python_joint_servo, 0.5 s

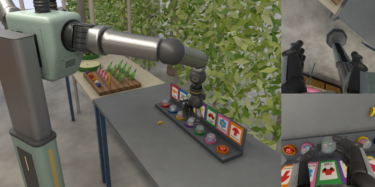R joints 75 85 -97 91 -68 1 36, 397 -570 108, 2 5 -100, 50 86 5, 37, tips 0 -26 145, 23 20 146, 0 29 147, -23 21 146. L joints 165 58 -120 143 -83 51 -101, 299 261 460, -1 -1 -100, 1 -100 1, 126, tips 0 76 145, 23 -74 147, 0 -74 147, -23 -74 147. Torso joints 845. Base. Camera -659 -998 780, 74 52 -43, 57 -82 -2
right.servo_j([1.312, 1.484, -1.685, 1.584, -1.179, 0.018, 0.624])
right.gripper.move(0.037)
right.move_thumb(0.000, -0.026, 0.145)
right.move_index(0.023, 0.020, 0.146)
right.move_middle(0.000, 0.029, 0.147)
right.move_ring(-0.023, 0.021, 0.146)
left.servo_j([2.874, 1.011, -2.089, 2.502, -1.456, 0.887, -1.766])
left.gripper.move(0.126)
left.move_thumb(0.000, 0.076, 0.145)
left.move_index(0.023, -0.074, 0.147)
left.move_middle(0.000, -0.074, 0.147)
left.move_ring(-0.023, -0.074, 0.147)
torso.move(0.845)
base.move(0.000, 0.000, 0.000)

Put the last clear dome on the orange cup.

right.servo_j([1.256, 1.490, -1.673, 1.197, -1.168, 0.170, 0.263])
right.gripper.move(0.022)
right.move_thumb(0.000, -0.020, 0.143)
right.move_middle(0.000, 0.019, 0.145)
right.move_ring(-0.023, 0.020, 0.145)
